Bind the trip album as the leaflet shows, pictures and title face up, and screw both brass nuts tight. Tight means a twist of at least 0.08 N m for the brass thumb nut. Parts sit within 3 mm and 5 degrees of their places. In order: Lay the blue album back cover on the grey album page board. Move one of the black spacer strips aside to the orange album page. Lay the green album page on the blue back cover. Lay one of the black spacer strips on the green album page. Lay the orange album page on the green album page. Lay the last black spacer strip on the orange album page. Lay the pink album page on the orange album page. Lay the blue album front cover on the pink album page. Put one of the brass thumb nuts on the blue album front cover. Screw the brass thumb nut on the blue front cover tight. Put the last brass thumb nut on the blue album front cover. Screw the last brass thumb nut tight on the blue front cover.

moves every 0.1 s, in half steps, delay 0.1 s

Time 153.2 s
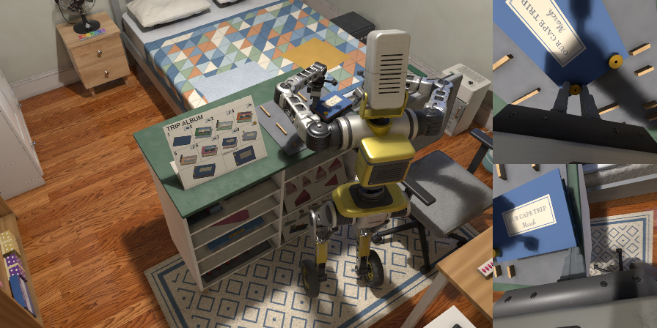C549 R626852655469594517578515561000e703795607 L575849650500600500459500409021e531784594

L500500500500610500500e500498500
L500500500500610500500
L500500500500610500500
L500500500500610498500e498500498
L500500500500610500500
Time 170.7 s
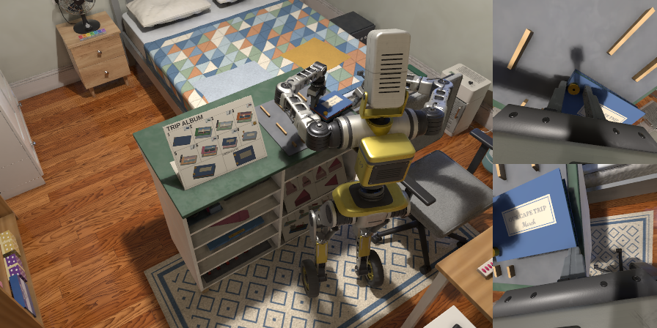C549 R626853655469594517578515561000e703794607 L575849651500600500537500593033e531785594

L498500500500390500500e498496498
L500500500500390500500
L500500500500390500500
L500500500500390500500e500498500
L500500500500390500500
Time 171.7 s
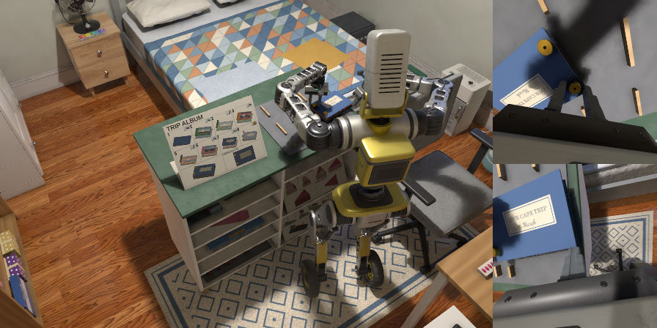C549 R626852655469594517578515561000e703794607 L575849651500600500401500484033e531785595

L500500500500390500500
L500498500500390500500
L500500500500390500500
L500500500500390500500e500496500
L500500500502390500500
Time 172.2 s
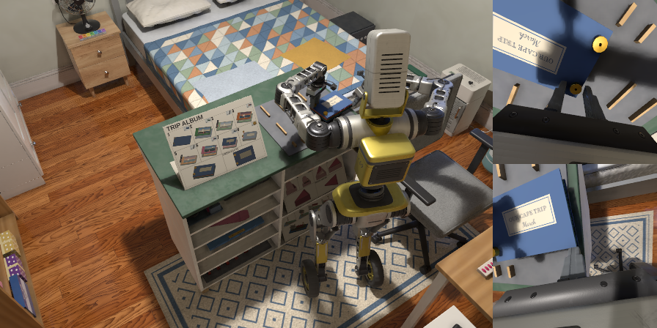C549 R626853655469594517578515561000e703794607 L575849651500600499452499412033e532784595

L500500500502390500500
L498500500500390500500e498500498
L500500500500414500500
L500500500500456500500
hold
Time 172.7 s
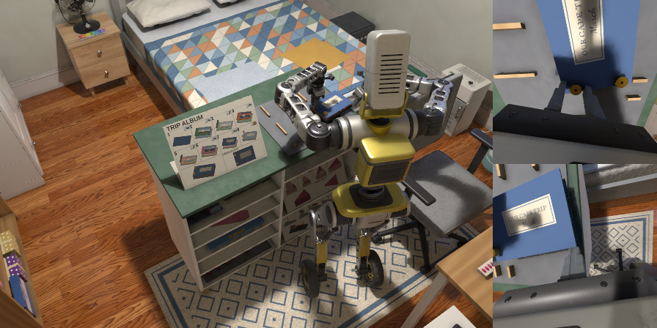C549 R626852655469594517578515561000e703795607 L575849651500600500529500404033e531784595

L500500500
L500500500500502500481
hold
L500500500500500500500
hold
L500500500500524500500
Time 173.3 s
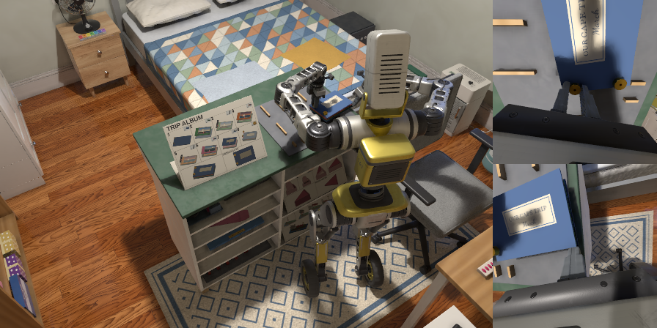C549 R626852655469594517578515561000e703795607 L575849651500600500529500404021e531784595

L500500500500568500504
L500500500500598500500e500498500
L500500500500608500500
L500500500500612500500
L500500500500612500500e500498500
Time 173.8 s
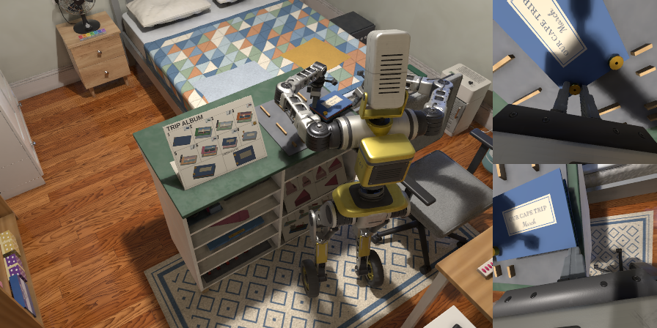C549 R626852655469594517578515561000e703795607 L575849651500600500459500409021e531785594

L500500500500610500500
L500500502500610500500
L500500500500612500500e498498498
L500500500500612500500
L500500500500612500500
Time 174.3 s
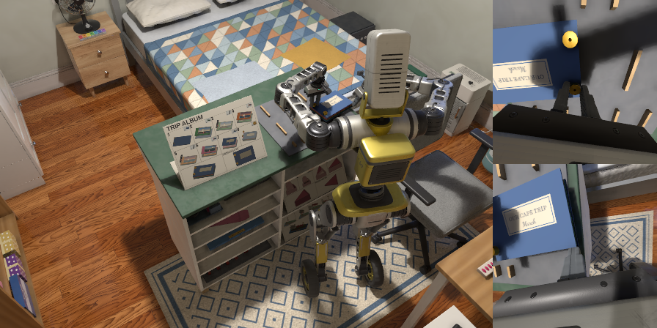C549 R626853655469594517578515561000e703795607 L575849651500600500400500497021e531784594

L500500500500610500500
L500500500500610500500e500496500
L502500500500612500500
L502500500500612500500
L502500500500610500500
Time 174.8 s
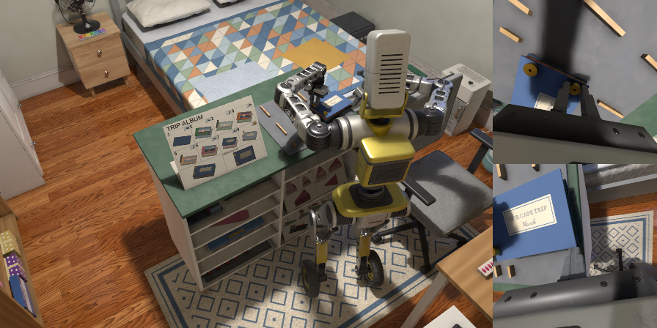C549 R626852655469594517578515561000e703795607 L575849651500600500445500584021e531785594

L500500500500610500500e500498500
L500500500500612500500
L500500500500602500500
L500500500500586500500
L500500500500574500500e500496500
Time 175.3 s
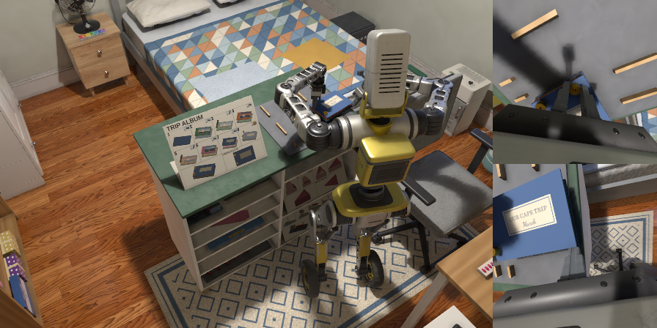C549 R626853655469594517578515561000e703794607 L575849651500600500528500596021e531785594

L500500500500572500500
L500500500500570500500
L500500500500570500500
L500500500500572500500
L500500500500572500500e500496500
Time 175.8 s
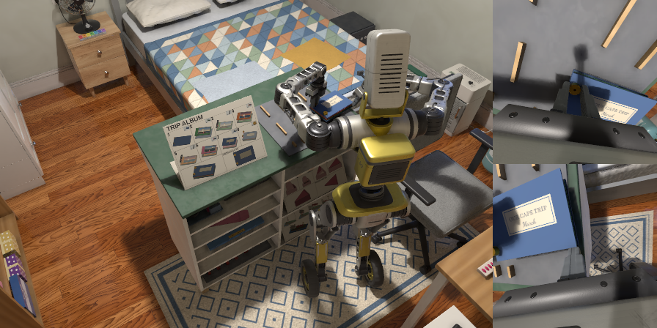C549 R626852655469594517578515561000e703794607 L575849651500600500584500554021e531785594

L500500500500570500500
L500500500500570500500
L500500500500554500500
L500500500500528500500
hold
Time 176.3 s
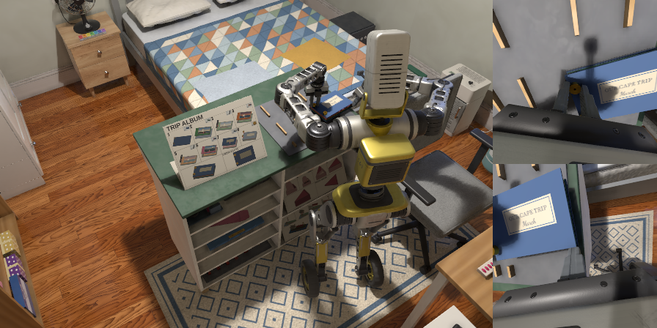C549 R626852655469594517578515561000e703795607 L575850651500600500600500508021e531785595

hold
L500500500500502500515
L500500500500502500512
hold
hold
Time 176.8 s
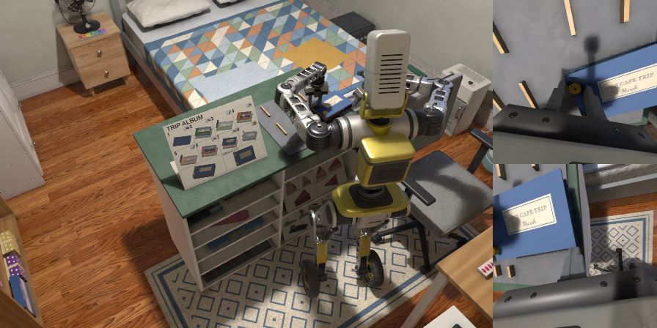C549 R626852655469594517578515561000e703795607 L575850651500600500600500506033e531785595

hold
hold
R504478497 L500478498
R509454494 L497454494
R519432484 L490434480e471462489
R527426470500500500540 L480428461500500500540e455456478
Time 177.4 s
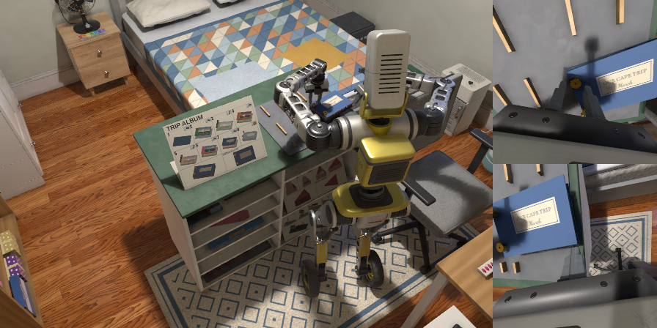C549 R629842652469594517578515561000e706791606 L573839648500600500600500507033e528781594

R536428454500500500540 L469432445500500500540e439460467
R544440443500500498540 L463442436500500500540
R547446438500500498540 L462446430498500500537
R548450434500500500540 L462448428
R548456434498500500540 L462452430
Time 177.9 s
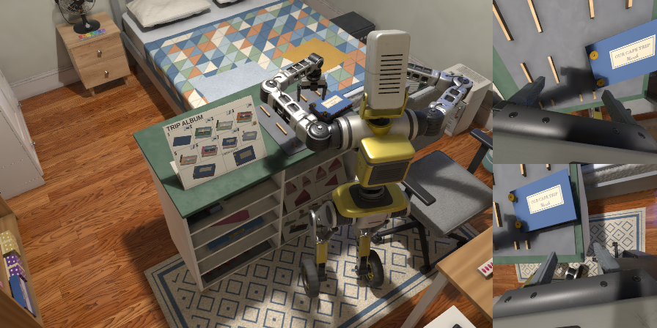C549 R641827637469594518578514561094e720784596 L564824631500600500600500506110e512773583

R545460438 L463456434
R535468450 L469464447
R526476464 L478474461
R515488483 L490488481
L497496494
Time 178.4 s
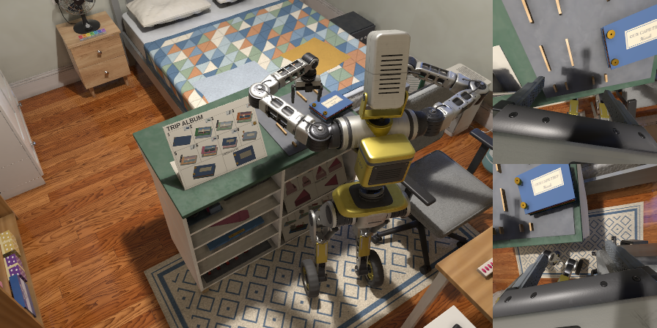C549 R648820627469594517578514561110e728782586 L558817620500600500600500506110e503770574

R500502500 L500500500
hold
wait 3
L500502500
hold
hold
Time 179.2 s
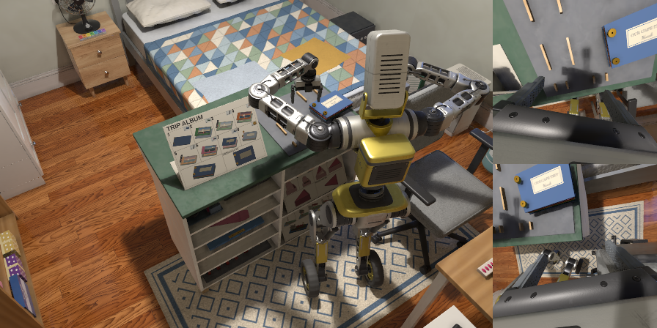C549 R648820627469594517578515561110e728782586 L558817620500600499600500506110e503770574

hold
hold
hold
hold
hold
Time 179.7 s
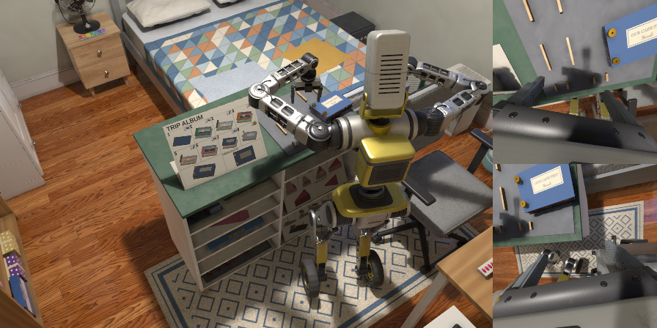C549 R648820627469594517578515561110e728782586 L558817620500600499600500506110e503770574

hold
hold
hold
hold
hold
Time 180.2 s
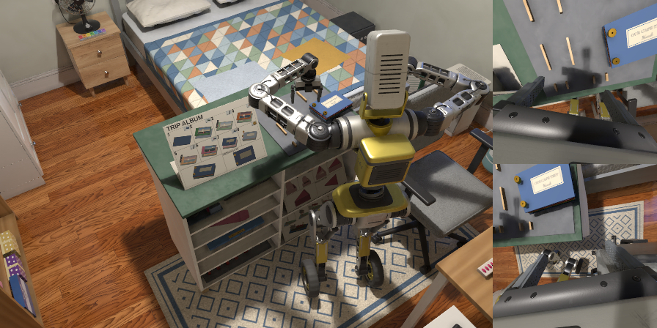C549 R648820627469594517578515561110e728782586 L558817620500600499600500506110e503770574

done
